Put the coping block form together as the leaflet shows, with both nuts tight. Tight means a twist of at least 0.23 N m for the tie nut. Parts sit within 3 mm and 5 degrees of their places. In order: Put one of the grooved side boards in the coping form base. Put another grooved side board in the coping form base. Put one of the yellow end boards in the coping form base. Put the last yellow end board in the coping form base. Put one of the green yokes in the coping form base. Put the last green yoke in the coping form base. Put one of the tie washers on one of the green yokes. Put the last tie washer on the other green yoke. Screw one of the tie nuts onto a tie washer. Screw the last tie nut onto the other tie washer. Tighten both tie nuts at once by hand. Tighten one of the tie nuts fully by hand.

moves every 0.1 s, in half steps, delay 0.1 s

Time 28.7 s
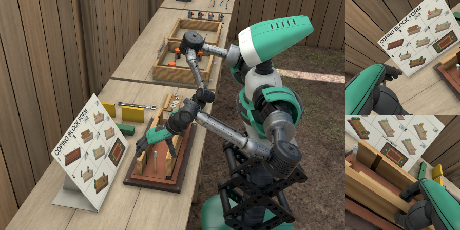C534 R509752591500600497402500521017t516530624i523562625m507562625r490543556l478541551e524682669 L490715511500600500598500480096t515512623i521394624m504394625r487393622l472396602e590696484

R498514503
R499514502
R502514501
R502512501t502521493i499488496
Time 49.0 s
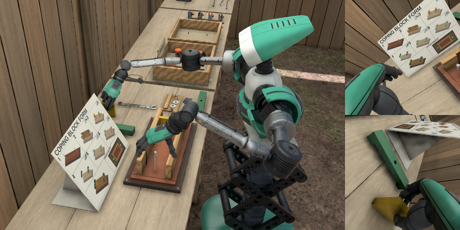C534 R422767666457590507485500401020t515529624i524564625m506562626r490540566l479539559e526714691 L490715511500600500598500480096t515512623i521394624m504394625r487393622l472396602e590696484

Rt500504500i500495500m500494500
Rt500499500i500495500m500499499
hold
Rt500508498i499497499m500495498r500501499
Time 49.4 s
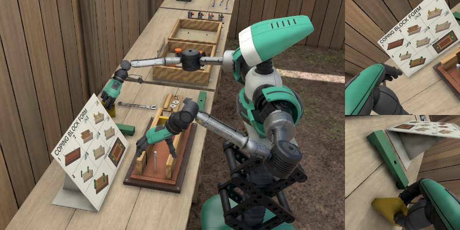C534 R422767666457590507485500401016t515529625i524560626m506559626r490540566l479539559e526714691 L490715511500600500598500480096t515512623i521394624m504394625r487393622l472396602e590696484

Rt501517496i499496498m499492497r500500497l500501498
Rt502521494i499494497m499490496l501500497
Ri499493497r500500497l501500497
Ri498492497m500490496r500500497l501500498
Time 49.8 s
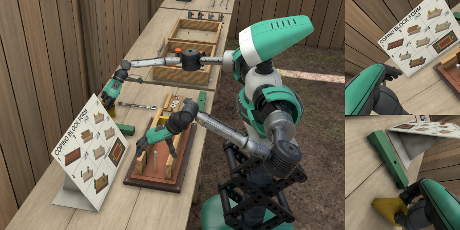C534 R422767666457590507485500401014t515530624i524559625m506558626r490540564l479539558e526714691 L490715511500600500598500480096t515512623i521394624m504394625r487393622l472396602e590696484

Rr500500497l500500498
Rr500500497l500500498
hold
R501492498r500500497l500501498e503492511
R501480498e503486514
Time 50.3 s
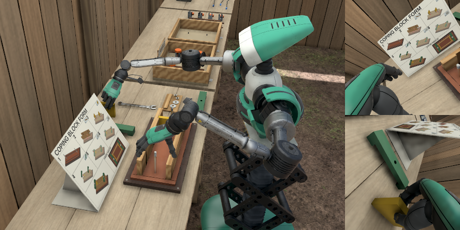C534 R422767666457590507485500401013t515531624i523559625m507558626r491540560l479539554e526713691 L490715511500600500598500480096t515512623i521394624m504394625r487393622l472396602e590696484

R503464499500502500500e503482518
R505444496t501518494m499489495r499501499l500501498e507474520
R513428482e510466530
R527414463e517460541
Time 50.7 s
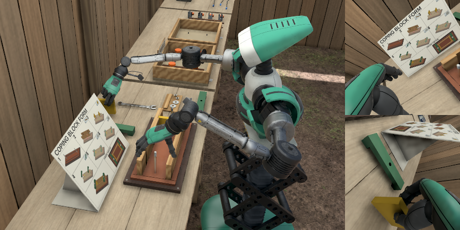C534 R423760666457590507484500401013t516531624i523559625m507558626r490540558l479540552e527710694 L490715511500600500598500480096t515512623i521394624m504394625r487393622l472396602e590696484

R543416440499500502500t500518494r500501499l500501499e522458548
R556426422
R566446409499500502500
R571458401501502503500i499492498r500502499
